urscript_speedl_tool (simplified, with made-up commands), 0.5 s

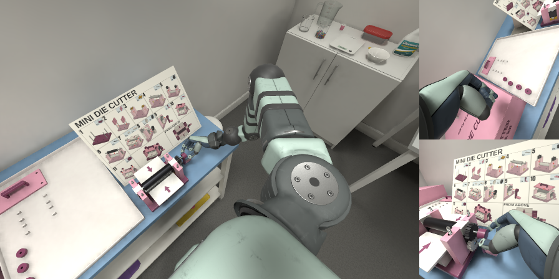R -95 661 370, -62 55 -56, -68 -2 73, 7, tips 13 25 104, 13 51 105, 5 38 53, -9 36 47. L -528 491 -127, 1 100 0, 41 0 -91, 0, tips 18 -36 68, 15 -37 104, 5 -36 63, -9 -34 56. Base. Head -45 56. Camera 740, 0 83 56, 100 0 0

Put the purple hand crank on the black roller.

right: speedl(in_tool([0.010, -0.001, 0.013, 0.00, 0.00, 0.00]), a=5)
right: rq_move(255)
right: set_thumb([0.000, 0.000, 0.000])
right: set_index([0.000, 0.000, 0.000])
right: set_middle([0.000, 0.000, 0.000])
right: set_ring([0.000, 0.000, 0.000])
left: speedl(in_tool([0.000, 0.000, 0.000, 0.00, 0.00, 0.00]), a=5)
left: rq_move(255)
left: set_thumb([0.000, 0.000, 0.000])
left: set_index([0.000, 0.000, 0.000])
left: set_middle([0.000, 0.000, 0.000])
left: set_ring([0.000, 0.000, 0.000])
set_base([0.000, 0.000, 0.000])
set_head([0.00, 0.00])
